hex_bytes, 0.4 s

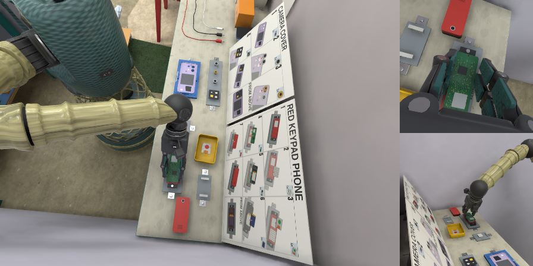R -38 678 132, -6 80 -60, -100 0 9, 40. Camera 738, 7 93 37, 100 -8 0

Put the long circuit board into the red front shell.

7D17F18468018007FFAF7
